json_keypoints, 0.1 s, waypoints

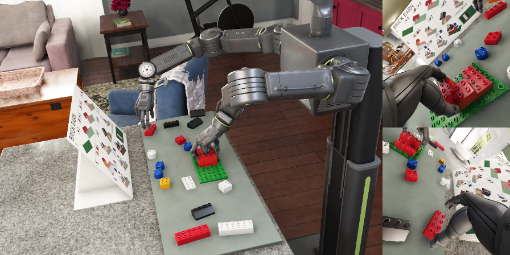R 608 -314 62, 0 0 -100, 40 91 0, 77, tips 12 -6 104, 20 84 105, 5 84 105, -9 34 56, -18 32 50. L 444 -11 57, 1 0 -100, -100 1 -1, 58, tips 12 -4 104, 20 -75 105, 5 -75 104, -8 -36 47, -18 -35 43. Base. Camera 670 1156 853, -13 -86 -50, -97 21 -9
{"right": {"points": [608.1, -315.0, 182.4, 588.7, -359.0, 62.1, 628.2, -270.0, 62.6], "thumb": [12.1, -5.9, 104.5], "index": [20.1, 84.2, 105.3], "middle": [5.2, 83.9, 105.1], "ring": [-8.6, 34.0, 55.6], "little": [-18.1, 32.4, 49.8]}, "left": {"points": [443.0, -10.3, 176.6, 404.6, -10.6, 56.3, 482.7, -11.1, 56.8], "thumb": [12.3, -4.5, 103.9], "index": [19.5, -75.0, 104.9], "middle": [5.4, -75.3, 104.2], "ring": [-8.1, -35.8, 46.6], "little": [-18.2, -35.1, 42.5]}, "base": [0.0, 0.0, 0.000]}

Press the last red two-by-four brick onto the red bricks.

{"right": {"points": [609.9, -315.4, 158.0, 589.8, -358.7, 38.0, 629.6, -271.4, 38.1], "thumb": [12.6, -4.4, 104.5], "index": [20.0, 83.3, 105.3], "middle": [5.3, 83.1, 105.0], "ring": [-8.6, 34.0, 55.8], "little": [-17.7, 32.5, 49.1]}, "left": {"points": [443.7, -9.8, 164.4, 412.2, -9.6, 44.4, 475.2, -9.8, 44.4], "thumb": [13.9, -28.9, 101.2], "index": [18.7, -62.7, 104.9], "middle": [5.3, -64.5, 103.7], "ring": [-8.4, -34.3, 47.8], "little": [-17.7, -34.3, 43.4]}, "base": [-0.3, 0.3, 0.000]}
